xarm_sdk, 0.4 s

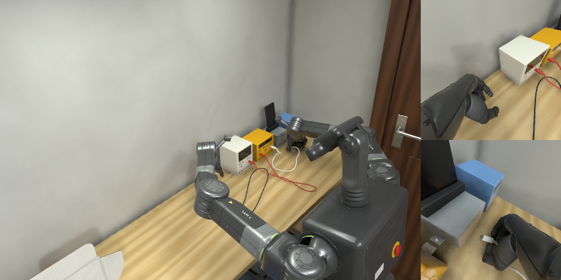R 616 -561 -2, 28 10 -96, 9 -99 -8, 10, tips 18 29 106, 18 65 108, 6 43 74, -10 41 66, -21 39 59. L 658 -95 93, -21 -33 -92, -95 27 12, 14, tips 15 -27 124, 15 -68 125, 6 -43 74, -10 -40 66, -22 -39 60. Base. Camera -257 757 1012, 64 -57 -52, -70 -71 -7
right.set_servo_cartesian([616.0, -561.2, -2.3, -175.1, -16.5, 3.5])
right.set_gripper_position(89)
right.move_thumb(17.9, 28.8, 106.3)
right.move_index(17.5, 64.6, 107.8)
right.move_middle(6.2, 43.3, 74.0)
right.move_ring(-10.0, 40.5, 66.2)
right.move_little(-21.1, 39.2, 59.1)
left.set_servo_cartesian([658.1, -95.5, 93.2, 172.3, -21.9, -103.1])
left.set_gripper_position(123)
left.move_thumb(14.7, -26.7, 124.1)
left.move_index(15.1, -68.0, 124.8)
left.move_middle(5.9, -43.1, 73.9)
left.move_ring(-9.7, -40.1, 65.9)
left.move_little(-21.5, -39.2, 59.7)
base.move(0.0, 0.0, 0.0)

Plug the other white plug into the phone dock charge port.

right.set_servo_cartesian([616.7, -562.1, -5.3, -179.9, -22.3, 4.2])
right.set_gripper_position(90)
right.move_thumb(17.8, 28.9, 106.3)
right.move_index(17.4, 64.2, 107.8)
right.move_middle(6.1, 43.6, 73.7)
right.move_ring(-10.1, 40.5, 65.5)
right.move_little(-20.9, 39.3, 59.2)
left.set_servo_cartesian([658.4, -95.3, 93.6, 172.3, -21.9, -103.0])
left.set_gripper_position(126)
left.move_thumb(14.7, -26.0, 124.1)
left.move_index(14.4, -68.1, 124.8)
left.move_middle(5.7, -43.3, 74.3)
left.move_ring(-9.8, -40.3, 65.9)
left.move_little(-21.4, -39.4, 59.4)
